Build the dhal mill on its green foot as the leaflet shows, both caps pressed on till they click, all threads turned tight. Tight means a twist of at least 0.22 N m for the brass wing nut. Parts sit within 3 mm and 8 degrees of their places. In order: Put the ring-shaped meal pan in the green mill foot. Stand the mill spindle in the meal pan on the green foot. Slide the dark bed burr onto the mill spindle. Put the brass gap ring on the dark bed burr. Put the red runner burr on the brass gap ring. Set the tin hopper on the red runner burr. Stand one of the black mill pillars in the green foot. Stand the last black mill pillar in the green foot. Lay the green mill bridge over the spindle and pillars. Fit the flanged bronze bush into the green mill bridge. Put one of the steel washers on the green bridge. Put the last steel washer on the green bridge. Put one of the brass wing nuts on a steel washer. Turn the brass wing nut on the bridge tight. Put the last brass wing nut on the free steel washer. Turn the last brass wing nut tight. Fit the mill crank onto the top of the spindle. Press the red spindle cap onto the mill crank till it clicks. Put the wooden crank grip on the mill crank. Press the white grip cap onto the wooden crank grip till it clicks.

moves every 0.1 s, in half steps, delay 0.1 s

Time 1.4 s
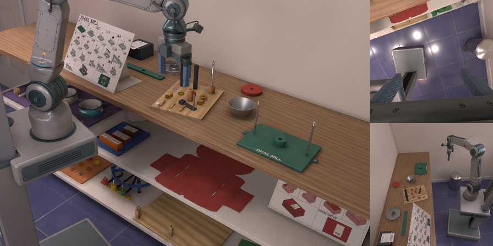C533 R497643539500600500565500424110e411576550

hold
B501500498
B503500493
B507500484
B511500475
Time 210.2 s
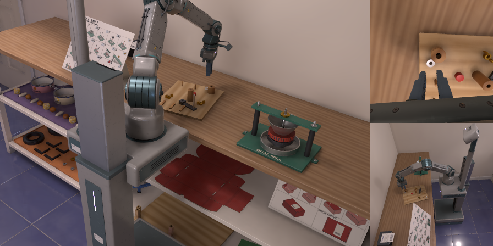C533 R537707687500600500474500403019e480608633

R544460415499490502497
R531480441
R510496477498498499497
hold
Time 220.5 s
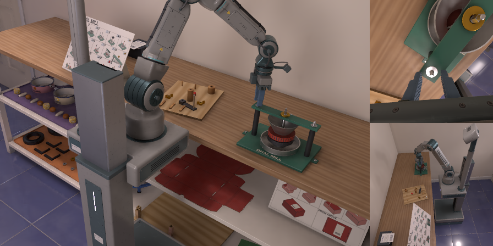C533 R579692594498600501507501400035e506586594

R422486561498490509500
R415508566498492506500
R416522568498492506500
R416528568498490506500
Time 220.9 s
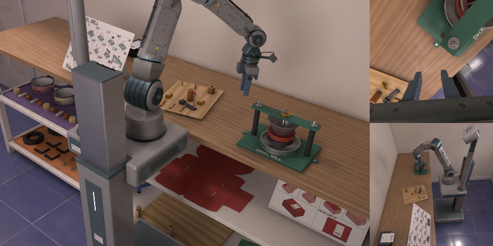C533 R564688606494600499514500401035e496582592

R414528567499492507500e468500518
R414528567499492507500
R414530567498492506500
R415530566498492506500
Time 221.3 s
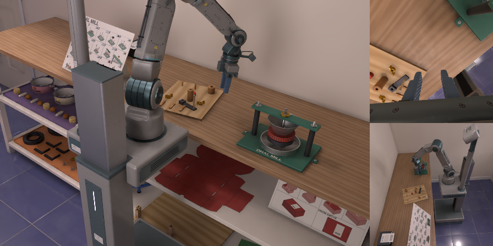C533 R546694620489599497521500402035e489581595

R417528567499492507500
R417528567499490507500
R414530567499490507500
R414530567501492506497
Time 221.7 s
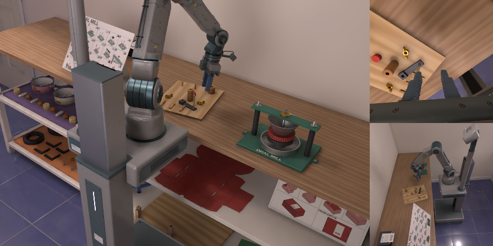C533 R527700635485599495527499404035e484583600

R414528567501492506496
R415528566498492506500
R417530567498492506500
R417532567499494504500
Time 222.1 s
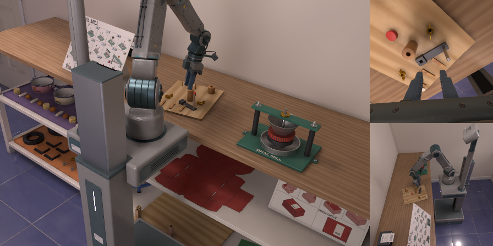C533 R509707649481598493533499406031e479586608

R423534562501494506500e471528546
R432538554501492506500
R453536537499492504500
R474532520499494504500
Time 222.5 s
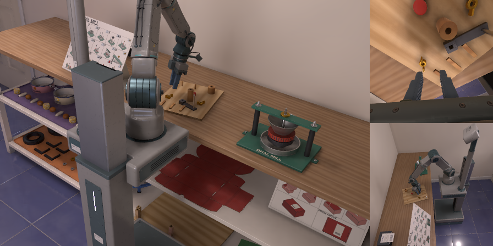C533 R492714662478597491538500408031e473592618

R489518507
hold
hold
hold
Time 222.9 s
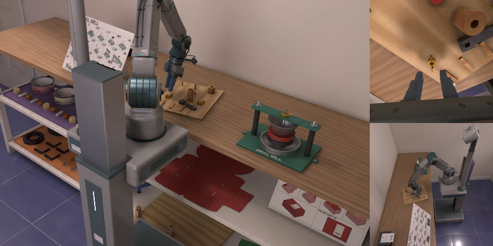C533 R488719665476597490541500409031e473595622

R501514498500498500500
R502528497500496500500
R502536497
R501536498
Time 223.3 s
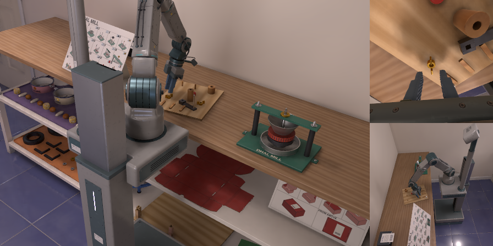C533 R488721664477597489542500409031e474597623

R500532500
R500526500
R500516500
hold
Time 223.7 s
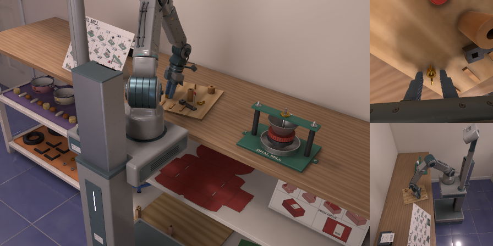C533 R489728664477597489542500409031e475600627

hold
R500498500500500500469
hold
hold
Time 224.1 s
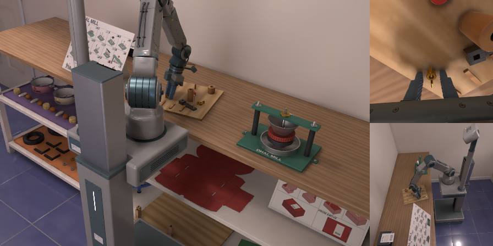C533 R489729664477597489542500409025e475601628

hold
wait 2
R500478500
R501452498500498500500
R504424495
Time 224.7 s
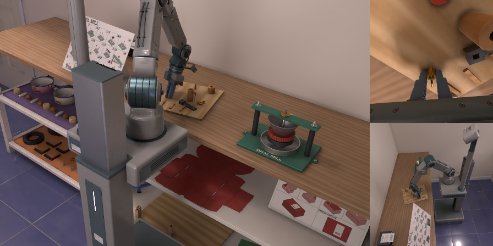C533 R489727664477597489542500409017e475600627

R509408492499498502500
R528402481499498502500
R545408469500498500500
R562426454500496500500
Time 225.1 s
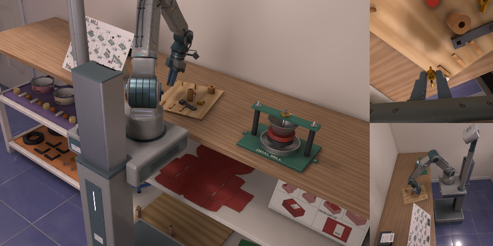C533 R491709662477597489544500410017e474590615

R577446444
R585466437
R589478435499498502500e526492477
R589484435
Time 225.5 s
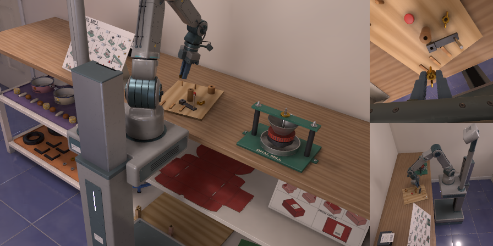C533 R507697651477597489546501411017e479584604

R589486435498496499500
R592486435
R592484435
R589486435500498500500
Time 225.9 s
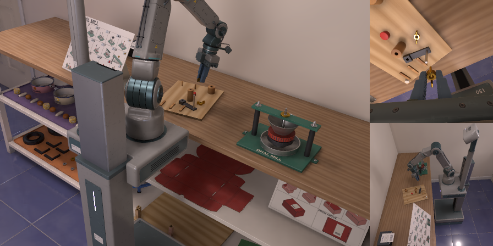C533 R526693637477597488547501412017e486583601

R589486435
R590486434498498499500
R590486434498498499500
R589484435500498500500
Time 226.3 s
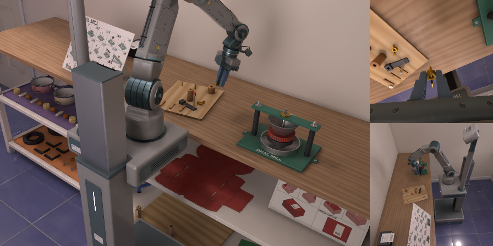C533 R546690623477597488549501413017e494584599

R589484435500496500500e546518506
R589486435
R589486435
R590486434500498500500
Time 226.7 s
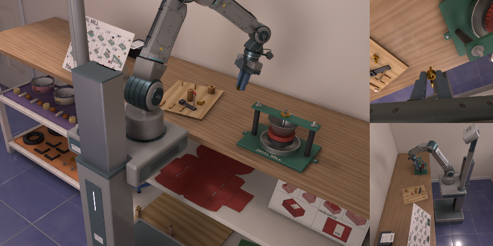C533 R565687609477597487550501414017e504588599

R592486435
R591486437498498499500
R589486435498498499500
R589486435500496500500
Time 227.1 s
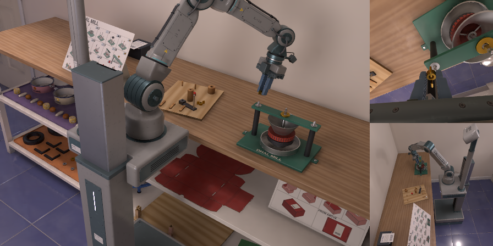C533 R585684595477596487551501414017e517594598

R590486434
R590486434
R589486435498498499500e572556473
R589490435
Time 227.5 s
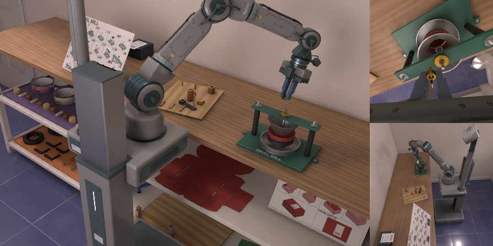C533 R605681581477596487553501415017e533603592

R590498438500498500500
R581516442501498498500
R568534449501496498500
R544540471
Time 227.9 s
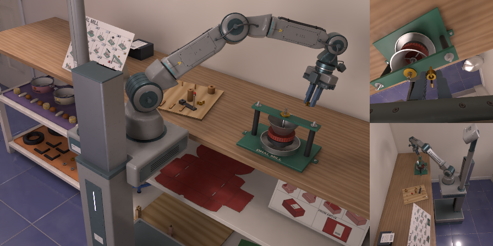C533 R623681568477596486554501416017e549618583

R520538488
R505522497
hold
hold
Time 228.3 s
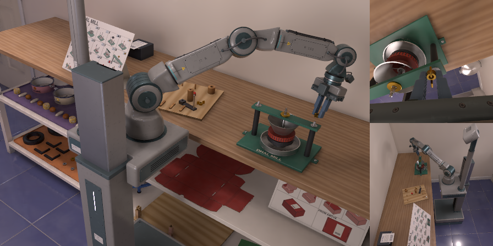C533 R629688564478597486555501417017e555626579

hold
hold
hold
R493502492
R488504483
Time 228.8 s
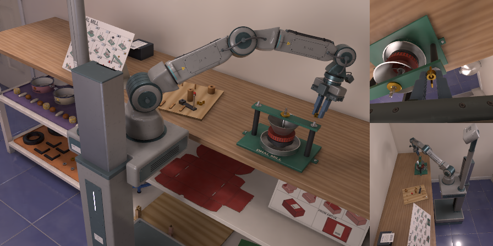C533 R629688564478597486555501417017e555626579

R486506479
R488504483
R493502489
R495502493
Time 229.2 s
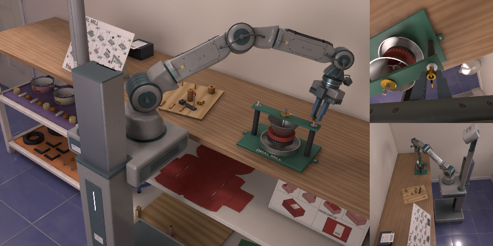C533 R627689560478597486555501417017e553623579

R498508496
R500512500
R500510500
hold
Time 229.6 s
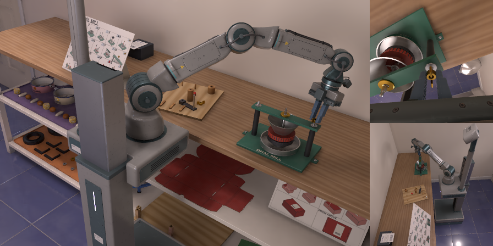C533 R626691559478597486555501417017e553623579

hold
hold
R500504500
R500508500
R500510500
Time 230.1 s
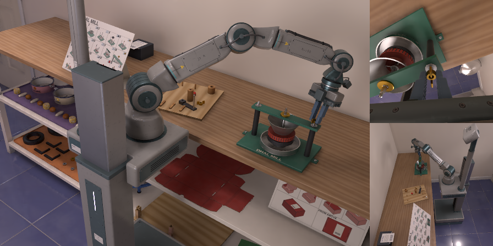C533 R626691559478597486555501417017e553623579

R499510502
hold
hold
R500502500
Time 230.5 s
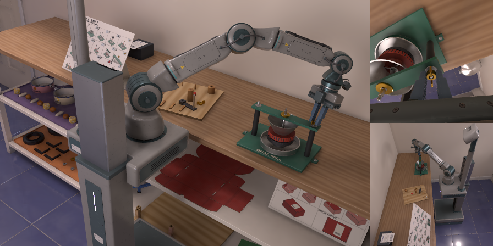C533 R626693559478597486555500417017e553623579

R500500500500500500531
hold
hold
hold
R499500502501500498500
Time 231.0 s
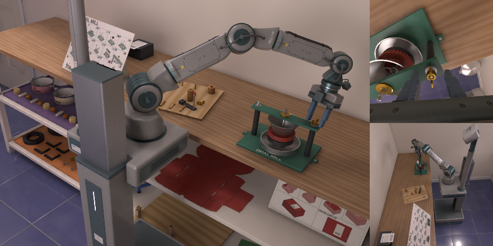C533 R626693559478597486555500417048e553623579

R500496503507500488500
R500492503516500477500
R499488502518500471500
R504488498517500472500e464446494
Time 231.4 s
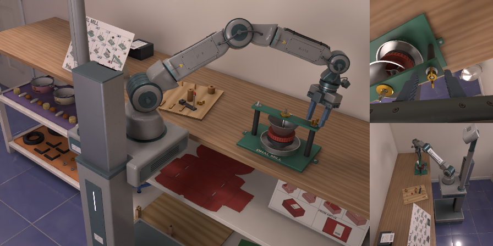C533 R627692560487599492555500417048e549617579

R521492496511500483500e491484493
R536498493505498494500
R546502487500494500500
R545502479500492500500
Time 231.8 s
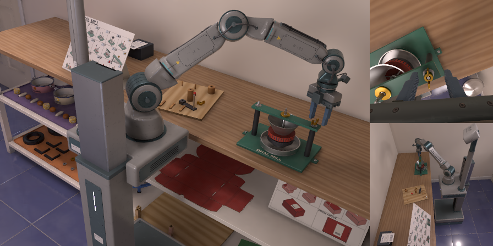C533 R630691559500600500556500417048e547613577

R525500469500490500500
R503500457500488500500
R478500457500488500500
R459498468500488500500
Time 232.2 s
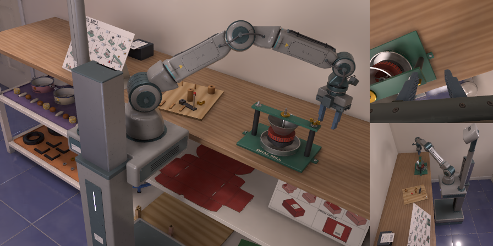C533 R636691553499600500562501422048e552618571

R452498487500488500500
R459500511500488500500
R478500534500488500500
R498500547499486502500
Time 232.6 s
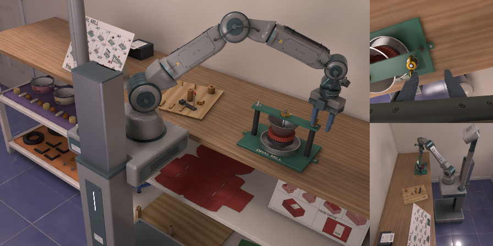C533 R628691550500600501568500427047e546610572

R522500550499486502500
R539500544500488500500
R549502526500488500500
R544502499500488500500
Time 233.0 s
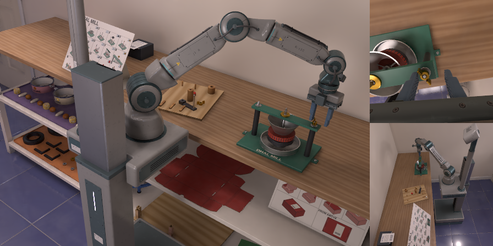C533 R631691559500600500575500434048e547613574

R528502471501490498500
R510500455501490498500
R486500453500488500500
R468500460500488500500
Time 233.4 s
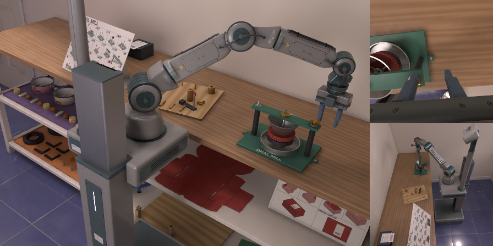C533 R637691556500600500580500440048e552619570

R457498477500488500500
R457498499500488500500e472462516
R472500529497488500500
R487500546499488502500
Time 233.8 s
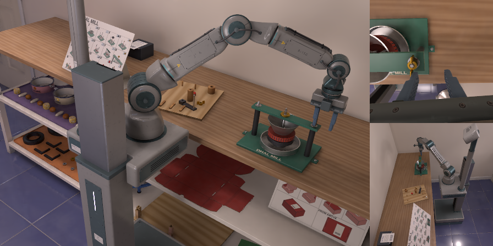C533 R630691551500600501585500448047e547611570

R496500535
hold
R499500504500500500500
hold
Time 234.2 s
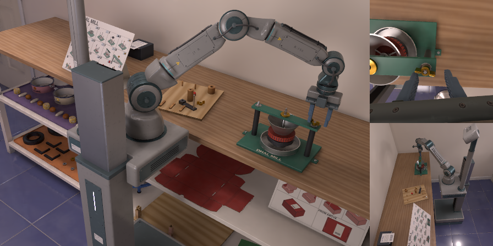C533 R628691557499600500588500452048e546610573

R503500505
R518500519500496500500
R534500534500490500500
R542500528500488500500
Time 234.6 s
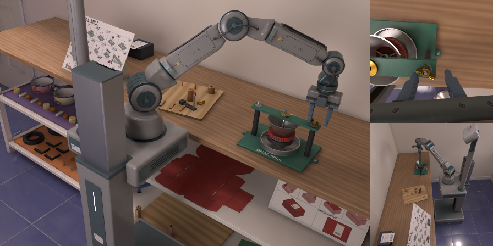C533 R629691558500600500588500453048e546611574

R542502505500488500500
R531500476501488498500
R518500458501488498500
R496500451500488500500
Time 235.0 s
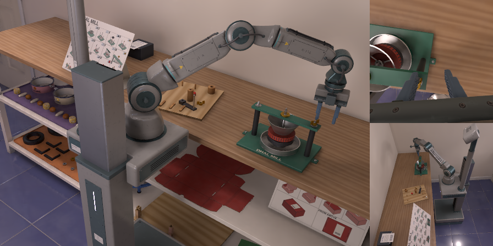C533 R637691560499600500592501462048e552618572

R476500453500490500500
R462500467498490499500
R458498495498488499500
R468498528500486500500
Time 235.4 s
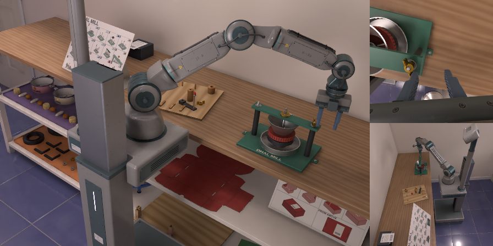C533 R634692551500600500595500469048e550614568

R481500546500486500500
R501500554500488500500
R518500555500488503500
R536500538500488503500
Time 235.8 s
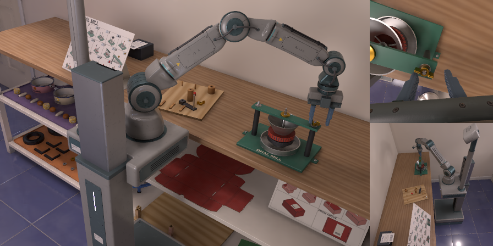C533 R630691559500600500598499478048e546610572

R542502515500488500500
R535502484501488498500
R524502460501490498500
R505500448500490500500
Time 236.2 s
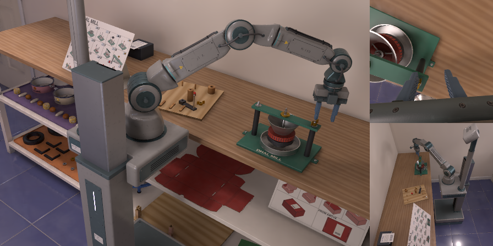C533 R637692563499600500599501488048e551618571

R487500449500488500500
R469500465498488499500
R460500489500488500500
R462498519500488500500e473466522
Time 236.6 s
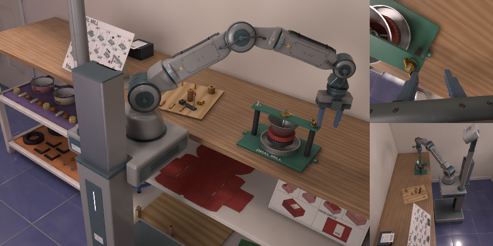C533 R635692554500600500600500495047e550615567

R472498539500488500500e478476528
R489498553499488502500
R503500551499488502500
R507502533
